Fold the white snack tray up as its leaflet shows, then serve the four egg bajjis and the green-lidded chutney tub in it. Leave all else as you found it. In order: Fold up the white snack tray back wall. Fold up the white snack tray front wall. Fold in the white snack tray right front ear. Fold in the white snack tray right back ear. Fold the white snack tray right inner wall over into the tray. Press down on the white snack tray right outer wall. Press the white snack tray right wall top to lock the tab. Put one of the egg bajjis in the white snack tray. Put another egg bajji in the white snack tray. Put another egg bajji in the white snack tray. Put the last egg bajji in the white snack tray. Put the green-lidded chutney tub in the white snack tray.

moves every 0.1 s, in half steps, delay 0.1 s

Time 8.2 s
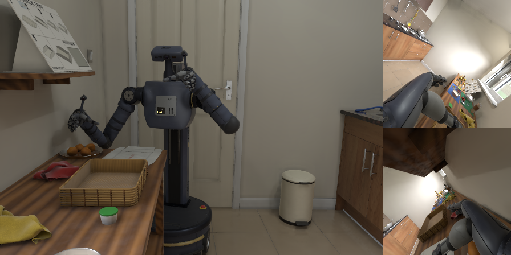C512 R378573605580519443446484418096t515488623i521606624m504606625r487607622l472604602e367621712 L484519567437518425424505565096t515512623i521394624m504394625r487393622l472396602e546574616

hold
R510500499501498507500 L504512505499506493500
R527500498503496516500 L511530509499516483500
R539500496505494522500 L516542513499524474500
R543500495505494525500 L517544514500526472500
R540500495505494525500 L514544514500526472500
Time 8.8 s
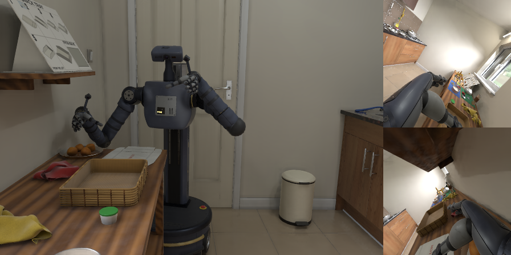C512 R384574604579530447451480415096t515488623i521606624m504606625r487607622l472604602e365619711 L486526569431527433435515574096t515512623i521394624m504394625r487393622l472396602e554577620

R539500496504494523500 L513544513498526473500e572506549
R540502498504494523500 L514546514498526473500
R541500497505494525500 L514546514498526473500
R541500497506492523500 L514544514498526473500
R540502495506492523500 L513544513500526472500
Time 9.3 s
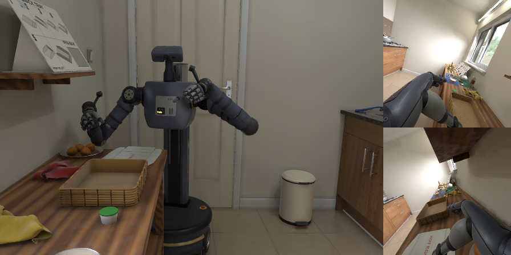C512 R395575604573550453461474412096t515488623i521606624m504606625r487607622l472604602e360615705 L489539574426545450460531586096t515512623i521394624m504394625r487393622l472396602e573579633

R540502495505494525500 L512544514500526472500
R541500497505494525500 L512544514499524474500
R541500497504494523500 L513544513499524474500
R541500497504494523500 L513544513500526472500
R543502495505494525500 L512544514500526472500
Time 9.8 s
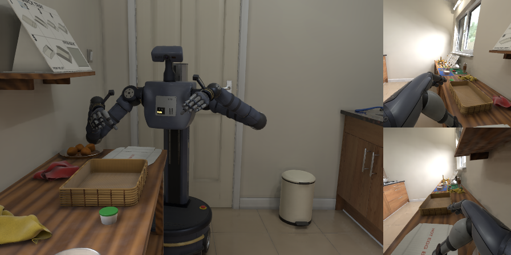C512 R405576603562567460472470409096t515488623i521606624m504606625r487607622l472604602e356610696 L493552578430564467491538592096t515512623i521394624m504394625r487393622l472396602e586574646

R542502494505492525500 L512544514498526473500
R543502495505492522500 L512546514498526473500
R541500497505494522500 L512544514500524472500
R541500497505494525500 L510546515500524472500
R543502495505494525500 L509546514498526473500
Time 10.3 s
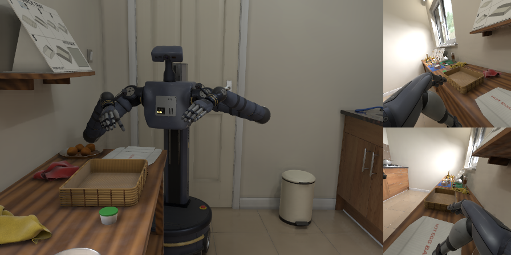C512 R416577602548581467485470406096t515488623i521606624m504606625r487607622l472604602e357604682 L496565582443580482523537590096t515512623i521394624m504394625r487393622l472396602e592568653

R543502495505494525500 L509546514498526473500
R541502497505492525500 L510546515500526472500
R530502498504494517500 L510546515500526472500
R514502498 L507546515500526472500
L505532512499518480500
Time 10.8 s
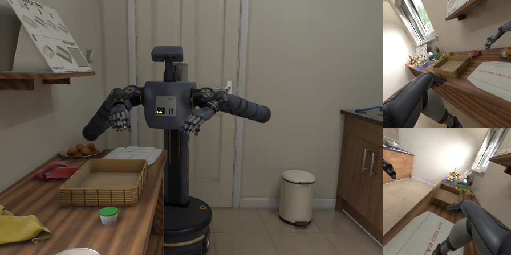C512 R426578601533591473496473404096t515488623i521606624m504606625r487607622l472604602e361598669 L500579587463593493553528580096t515512623i521394624m504394625r487393622l472396602e593566654

L502514506499508490500
L501502502
hold
hold
R498496501 L500496500e501492502
R498488501e503490500 L500488500e503482503
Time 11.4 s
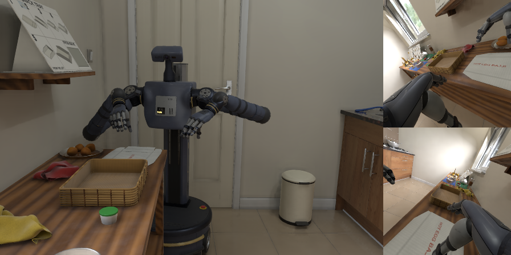C512 R426578601533590473496473404096t515488623i521606624m504606625r487607622l472604602e362598668 L500582588469595494559524577096t515512623i521394624m504394625r487393622l472396602e592567653

R500476500e503480500 L500478500e501474502
R500466500e502468499 L500468500e501466502
R500456500e500458497 L500456500e500460500
R501450502e500452494 L500448500e499458498
R500448500e500452494 L500446500e499458498
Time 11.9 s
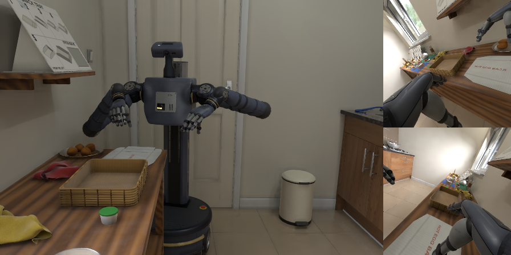C512 R426571601533590473496473404096t515488623i521606624m504606625r487607622l472604602e362591668 L500575588469595494559524577096t515512623i521394624m504394625r487393622l472396602e592560653

R500454500e500456497 L500454500e500458500
R500458500e500458500 L500458500e501458502
R500458500e498458501 L500458500e501458502
R500458500e498458501 L498458501e501458502
R500458500e500458500 L498458501e501458502
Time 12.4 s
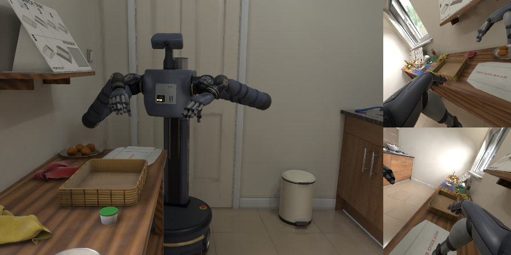C512 R426558601533590473496473404096t515488623i521606624m504606625r487607622l472604602e362579667 L500561588469595494559524577096t515512623i521394624m504394625r487393622l472396602e592548652

R500458500e500458500 L500458500e501458502
R500456500e500458500 L500458500e501458502
R498458501e500458500 L500458500e501458502
R498460501e500460500 L500458500e500460500
R500460500e500462500 L500460500e501462502
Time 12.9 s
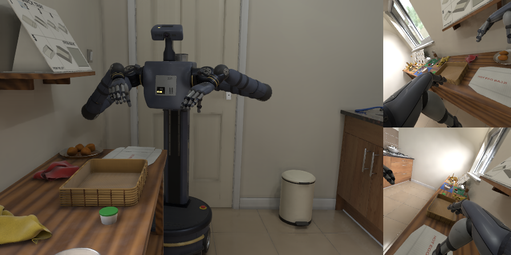C512 R426546601533590473496473404096t515488623i521606624m504606625r487607622l472604602e362567667 L500550588469595494559524577096t515512623i521394624m504394625r487393622l472396602e592536652

R500462500e500460503 L500462500e501460502
R501460502e500458503 L500460500e501458502
R501456502e500456500 L500456500e501456502
R500456500e500458500 L500456500e501456502
R500466500e500462506 L500464500e503458503
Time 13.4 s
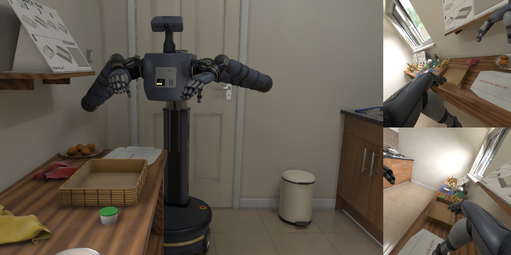C512 R426535601533590473496473404096t515488623i521606624m504606625r487607622l472604602e362556667 L500539588469595494559524577096t515512623i521394624m504394625r487393622l472396602e592525652

R500476500e499472508 L500476500e502466506
Re500486506 L498488501e503480503
Le500498500
hold
hold
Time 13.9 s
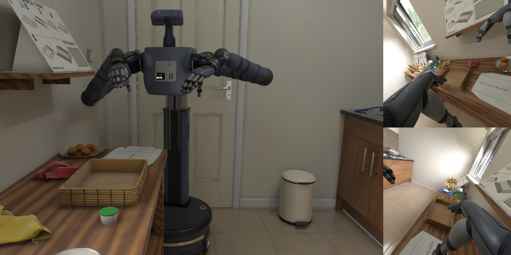C512 R426530601533590473496473404096t515488623i521606624m504606625r487607622l472604602e362550669 L500533588469595494559524577096t515512623i521394624m504394625r487393622l472396602e592518653

R500496500
hold
B500500502
B499500508
B498500518
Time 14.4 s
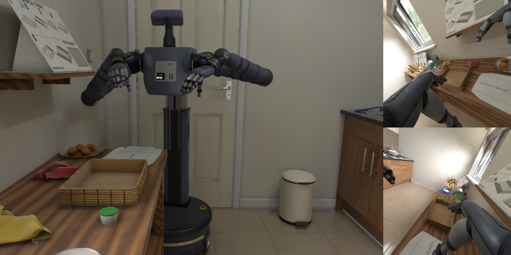C512 R426529601533590473496473404096t515488623i521606624m504606625r487607622l472604602e362550668 L500533588469595494559524577096t515512623i521394624m504394625r487393622l472396602e592518653

B498500527
L504500502 B497500535
R503500500 L504500502 B496500542
B496500550
L501498502 B496500557
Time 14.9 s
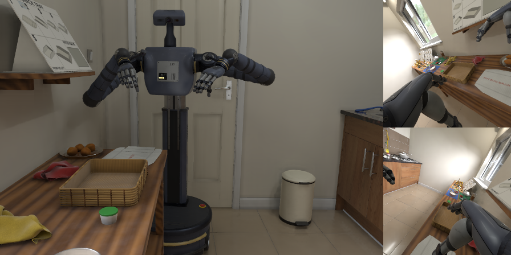C512 R439530598536590476506473404096t515488623i521606624m504606625r487607622l472604602e369550658 L515533593470595491551524583096t515512623i521394624m504394625r487393622l472396602e599518668

B495500563
R503498500 B494500567
B493500572
B493500576
L501498502 B493500580
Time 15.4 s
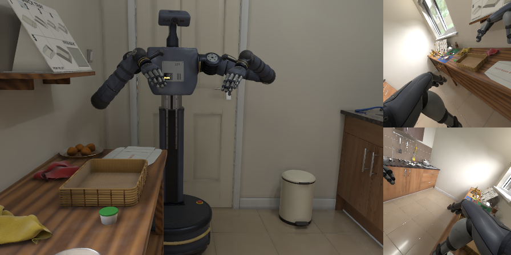C512 R470529597540590486529473408096t515488623i521606624m504606625r487607622l472604602e387550639 L544533611473595484529524593096t515512623i521394624m504394625r487393622l472396602e608518704

R500500500 L501500502 B493499582
B493499583
B493499582
B493499581
B493499580
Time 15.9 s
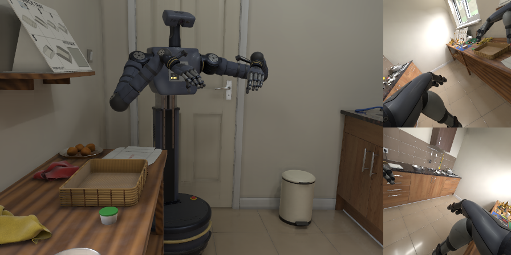C512 R508529607543590499555473421096t515488623i521606624m504606625r487607622l472604602e416550621 L574533643479595477500524597096t515512623i521394624m504394625r487393622l472396602e607518751

B493499578
B493500574
B494500569
B495500564
B495500558
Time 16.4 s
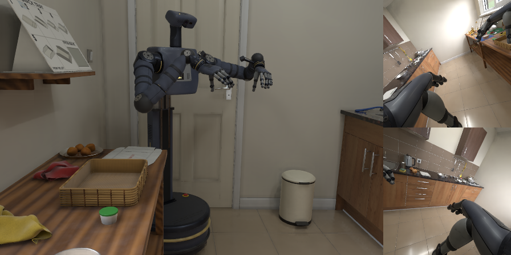C512 R538529626541590511575473440096t515488623i521606624m504606625r487607622l472604602e446550614 L592533679487595472472524593096t515512623i521394624m504394625r487393622l472396602e593518792

R499500498 B495500551
L499498498 B496500544
B497500537
R497500497 B498500529
L500500497 B498500520
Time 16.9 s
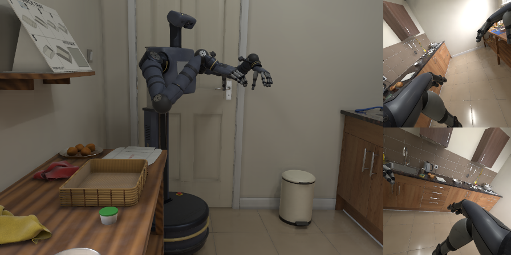C512 R555529643539590518585473455096t515488623i521606624m504606625r487607622l472604602e467550614 L598533705492595470456524586096t515512623i521394624m504394625r487393622l472396602e578518816

L499500496 B499500511
R499500498 B501500504
B506500501
B515500501
B524500502
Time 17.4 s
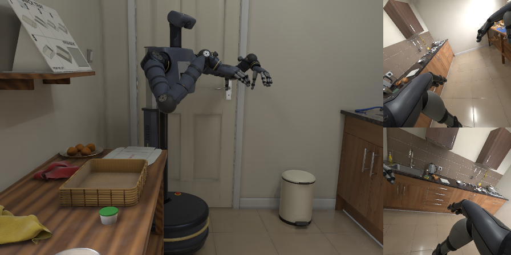C512 R558529646538590520587472459096t515488623i521606624m504606625r487607622l472604602e472550614 L599533710494595469452524584096t515512623i521394624m504394625r487393622l472396602e575518820

B533500503
B541500504
B548500505
B554500506
B559500507
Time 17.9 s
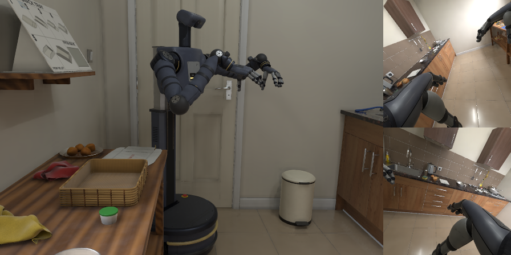C512 R575529637538590520587472460096t515488623i521606624m504606625r487607622l472604602e489550603 L615533701494595469451524584096t515512623i521394624m504394625r487393622l472396602e589518810

B564500508
B567501509
B569501509
R500500500 B570500507
B570500506
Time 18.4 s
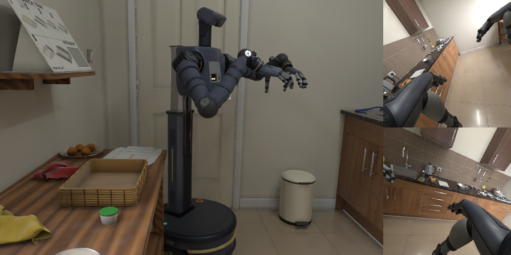C512 R607529620537590521589473463096t515488623i521606624m504606625r487607622l472604602e522550584 L645533686495595469448524582096t515512623i521394624m504394625r487393622l472396602e615518794

L499500498 B568501509
B565501509
B561500506
B556500505
B549500506
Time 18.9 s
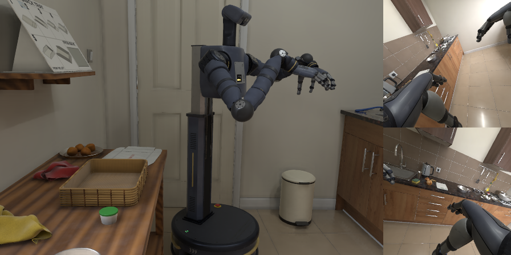C512 R640530603536590522590473465096t515488623i521606624m504606625r487607622l472604602e555550565 L676533670495595469446524581096t515512623i521394624m504394625r487393622l472396602e644518778

B542500506
B535500504
B528500504
B519500502
B509500501
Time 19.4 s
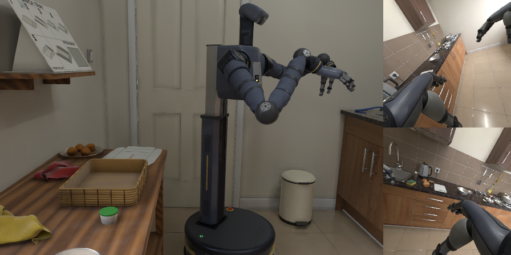C512 R660530594536590523590473467096t515488623i521606624m504606625r487607622l472604602e576550554 L695533661496595469445524580096t515512623i521394624m504394625r487393622l472396602e661518768

B502500499
B500500495
B501500490
B503500485
B504500481
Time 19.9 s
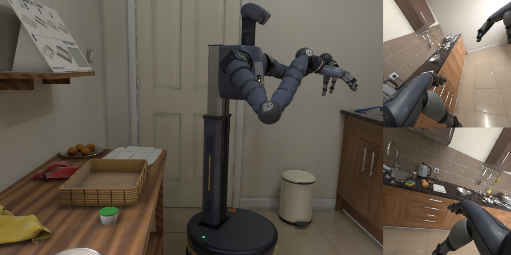C512 R661529592536590522590472466096t515488623i521606624m504606625r487607622l472604602e577550552 L696533659496595469446524580096t515512623i521394624m504394625r487393622l472396602e664518766

B505500477
B506500473
R497498500 B506500469
L500500497 B507500465
B508500460
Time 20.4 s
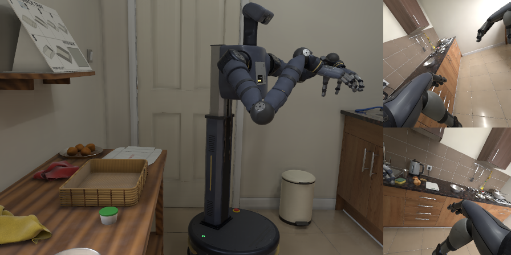C512 R656529581538590519586473458096t515488623i521606624m504606625r487607622l472604602e569550550 L697533645493595469453524585096t515512623i521394624m504394625r487393622l472396602e674518755

B509500456
B510500452
R497500500 B511500449
B512500445
L499500498 B512499441
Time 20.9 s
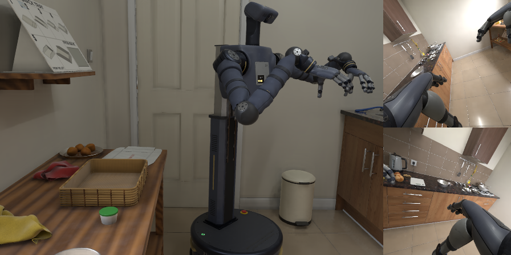C512 R643529564541590512578473444096t515488623i521606624m504606625r487607622l472604602e552550547 L695533619488595471468524592096t515512623i521394624m504394625r487393622l472396602e691518731

B513499438
R499500498 B514499436
B514499433
B515499429
B515499427
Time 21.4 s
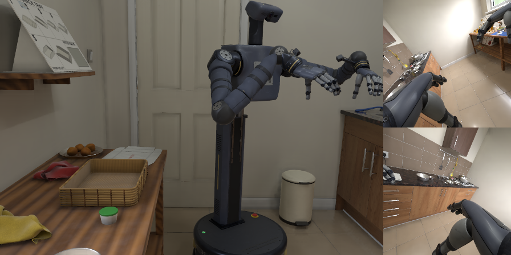C512 R622529543543590503562473427096t515488623i521606624m504606625r487607622l472604602e529550549 L685533584481595475491524597096t515512623i521394624m504394625r487393622l472396602e708519694

B516499425
B516499422
B517499420
B517499418
L497500500 B518499417
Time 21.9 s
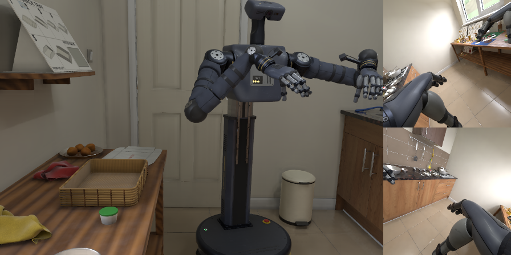C512 R589529525542590490539473412096t515488623i521606624m504606625r487607622l472604602e502550558 L662533547475595481519524595096t515512623i521394624m504394625r487393622l472396602e715519646

B518499415
R497500500 B518498414
B518498413
L498498501 B518498413
B518498413
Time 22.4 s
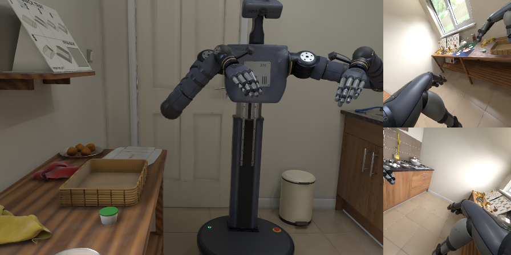C512 R549530518536590478509473404096t515488623i521606624m504606625r487607622l472604602e477550576 L625533515470595490548524584096t515512623i521394624m504394625r487393622l472396602e707519592

B518498413
B518498414
B518498414
B518498414
B518498415
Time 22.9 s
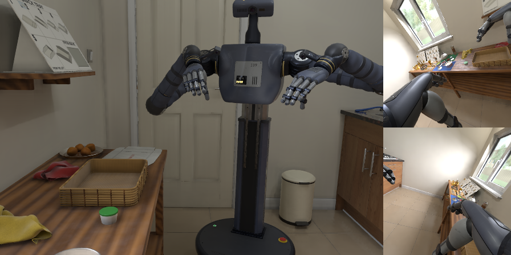C512 R508530524527590467477473407096t515488623i521606624m504606625r487607622l472604602e458550603 L578533497469595500573524564096t515512623i521394624m504394625r487393622l472396602e681519543

B518498417
B518498418
B517498420
B516498421
B516498423
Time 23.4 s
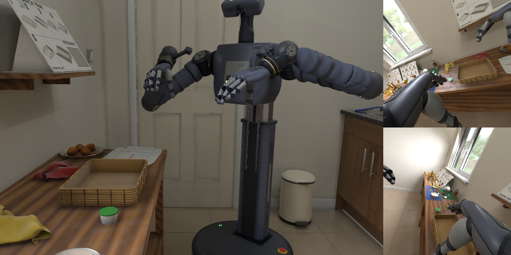C512 R471530542515590460449473418096t515488623i521606624m504606625r487607622l472604602e450550633 L530533494470595510589524538096t515512623i521394624m504394625r487393622l472396602e642519505

B516498425
B515498428
B514498430
B514498433
R503498500 B514499436
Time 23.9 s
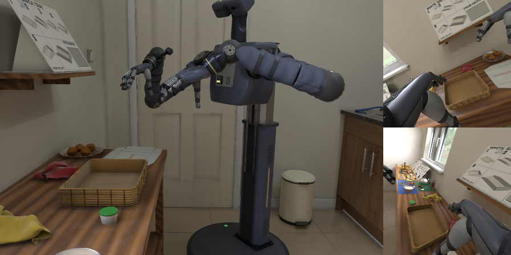C512 R445530567503590457428473436096t515488623i521606624m504606625r487607622l472604602e450550660 L488533505475595518597524511096t515512623i521394624m504394625r487393622l472396602e599519484

B513499439
B512499441
B511499444
B510499448
B510499451
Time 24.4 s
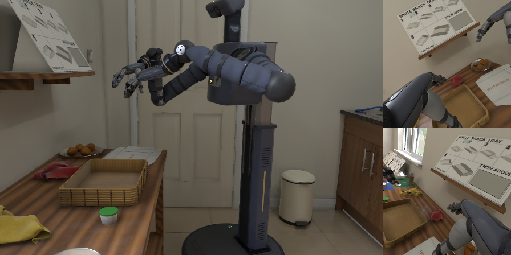C512 R430529592494590458415473454096t515488623i521606624m504606625r487607622l472604602e456550681 L458533522479595523596524489096t515512623i521394624m504394625r487393622l472396602e560519476

L502500499 B509499455
B508499460
R502500499 B507499464
B506499468
L502498499 B505499472
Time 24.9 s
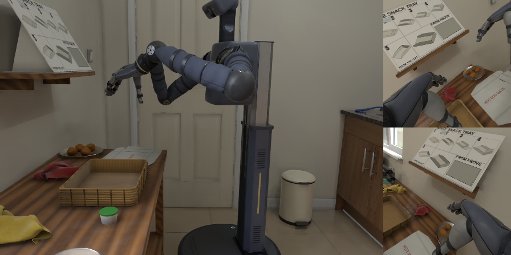C512 R424529611487590459409473469096t515488623i521606624m504606625r487607622l472604602e463550696 L439533538483595526593524473096t515512623i521394624m504394625r487393622l472396602e533519476

B505499476
B504499480
B503499485
R500500497 L503500497 B502499489
hold
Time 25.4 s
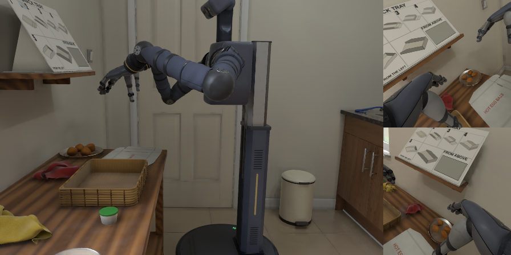C512 R421530622483590461407473476096t515488623i521606624m504606625r487607622l472604602e468550702 L430533547486595528591524465096t515512623i521394624m504394625r487393622l472396602e519518477

B500499498
hold
hold
hold
B500500500
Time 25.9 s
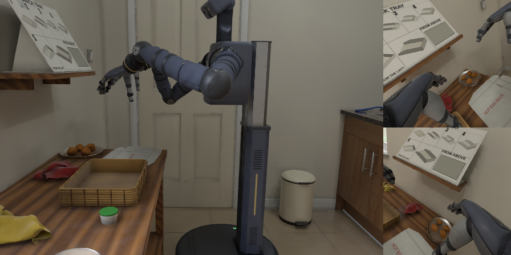C512 R421530623483590461407473477096t515488623i521606624m504606625r487607622l472604602e468550703 L430533548486595528590524465096t515512623i521394624m504394625r487393622l472396602e518518478

Li501500500r500507501l500501501
Li502500500m501500500r500533498l502518507
Lm502500500r502561474l505549500
Li502500500r502554453l507562474
Lr504529453l505542454
Lr502506474l503514460
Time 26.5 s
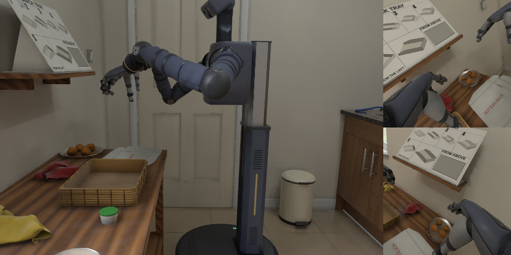C512 R421529623483590461407473477096t515488623i521606624m504606625r487607622l472604602e468550703 L430533547486595528590524465096t515512623i523394624m506394625r489454596l476447601e518518478

Lr500501491l500500481
Lr500500495l501499494
Lr500499496
Ri501500500r500494501l500499500 Lr500500498
Ri502500500m501500500r500467498l502482507 Lr500500499
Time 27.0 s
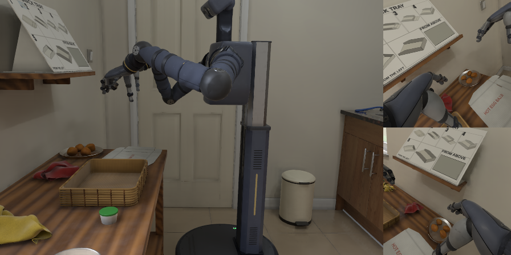C512 R421530623483590461407473477096t515488623i521606624m504606625r487607622l472604602e468550703 L430533547486595528590524465096t515512623i524395624m506394625r490460567l479461560e518518478

Rm502500500r502439474l505451500
Ri502500500r502446453l507438474
Rr504471452l505458454
Rr502494474l503487462
Rr500499492l501500483
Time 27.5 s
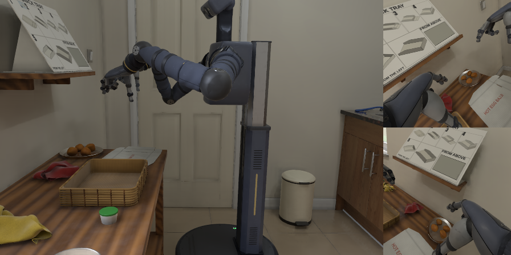C512 R421530623483590461407473477096t515488623i524605624m506606625r490541578l478538579e468550703 L430533547486595528590524465096t515512623i524395624m506394625r490460567l479461560e518518478

Rr500500495l501500494
R497512505502502496500t500507501i500490501m500492500l500500496 L501510507498506501500
R490534516507504486500t500512501i500485501m500488500 L500530521496516501500
R483556527512506477500t500512501i500487500m500488500l500500499 L497548534493526501500
R476570533512508471500t500505500i500496500m500495500 L495558541493530501500
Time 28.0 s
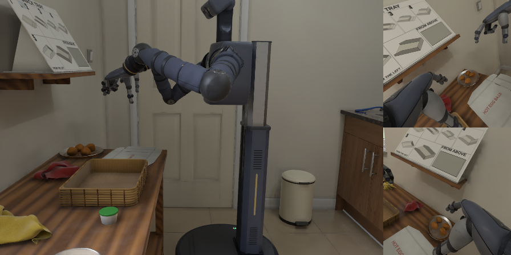C512 R420533624486592463405477478087t515495624i524595626m506599625r490540567l478539560e469550703 L430536549487595527588524459096t515512623i524395624m506394625r490460567l479461560e517520478

R476576536514510470500t500505500i500498500m500495500 L498562544490532501500
R477578538516510469500t500505500i500497500m500498500 L499560543490532501500
R477578535516510469500t501518500i499490500m500492499r500501498l500500498 L499560543491534502500
R477578535516510469500t500504500i500498500m500498500r500501500l501500500 L499562543491534502500
R476576536514510470500t500497500i500503500 L499562543491532502500
